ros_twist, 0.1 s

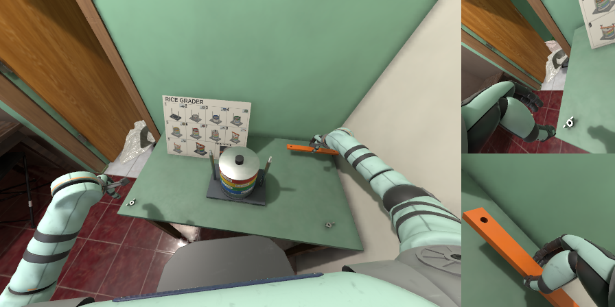R 557 -478 62, 0 1 -100, 97 -24 0, 23, tips 13 21 105, 18 55 105, 4 56 105. L 354 369 167, 0 0 -100, -79 -61 0, 36, tips 13 -15 105, 17 -63 105, 4 -64 105. Base. Head -5 49. Camera 94 -8 672, 61 -6 -79, -9 -100 0

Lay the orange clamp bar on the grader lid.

right_twist: {linear: {x: 0.055, y: 0.092, z: 0.084}, angular: {x: 0.00, y: 0.00, z: 0.00}}
right_gripper: {position: 0.008}
right_thumb: {thumb_x: 0.000, thumb_y: 0.000, thumb_z: 0.000}
right_index: {index_x: 0.000, index_y: 0.000, index_z: 0.000}
right_middle: {middle_x: 0.000, middle_y: 0.000, middle_z: 0.000}
left_twist: {linear: {x: 0.000, y: 0.000, z: 0.000}, angular: {x: 0.00, y: 0.00, z: 0.00}}
left_gripper: {position: 0.036}
left_thumb: {thumb_x: 0.000, thumb_y: 0.000, thumb_z: 0.000}
left_index: {index_x: 0.000, index_y: 0.000, index_z: 0.000}
left_middle: {middle_x: 0.000, middle_y: 0.000, middle_z: 0.000}
cmd_vel: {linear: {x: 0.000, y: 0.000}, angular: {z: 0.00}}
head: {pan: 0.00, tilt: 0.00}
